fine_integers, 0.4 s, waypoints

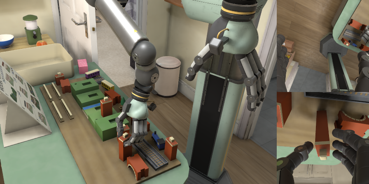R 535 -45 106, 39 -4 -92, 8 100 -1, 35, tips 0 -27 145, 23 25 147, 0 25 147, -23 25 147. L 563 255 444, 0 0 -100, 0 -100 0, 126, tips 0 76 145, 23 -74 147, 0 -74 147, -23 -74 147. Base. Camera 1055 432 729, -66 -54 -53, -65 76 2
53494,-4516,10565,1145,27338,-308,3464,0,-2712,14530,2303,2529,14675,0,2522,14651,-2303,2534,14661,56260,25455,44379,-31410,5,27,12610,0,7575,14486,2303,-7408,14653,0,-7408,14653,-2303,-7408,14653,0,0,0

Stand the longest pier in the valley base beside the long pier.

53482,-4533,10464,1138,27342,-297,2416,0,-2112,14530,2303,2018,14675,0,2022,14651,-2303,2034,14661,56267,25460,44371,-31410,4,28,12610,0,7575,14485,2303,-7409,14653,0,-7409,14653,-2303,-7409,14653,18,-11,0
